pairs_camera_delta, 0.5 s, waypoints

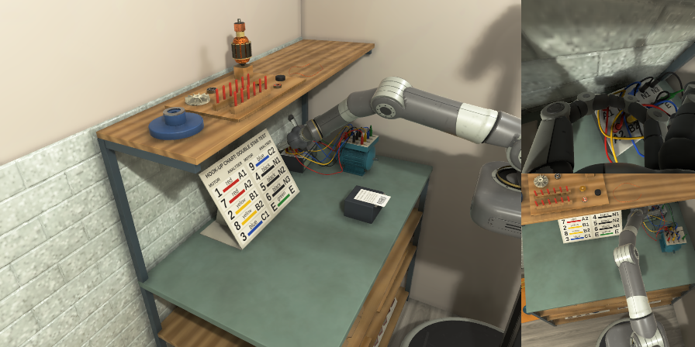R 118 -134 1805, -38 14 92, 82 -42 40, 0, tips 0 -9 159, 30 124 158, 0 8 162, -30 124 158. Base. Camera 910, -6 -87 -49

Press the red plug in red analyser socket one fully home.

position x=+3 y=+20 z=+10 rotation rx=-0.3 ry=+0.2 rz=+0.0 thumb thumb_x=+0 thumb_y=+17 thumb_z=-13 index index_x=+0 index_y=-15 index_z=+11 middle middle_x=+0 middle_y=-29 middle_z=-22 ring ring_x=+0 ring_y=-15 ring_z=+11 | base forward=+0 left=+0 turn_left=+0.0
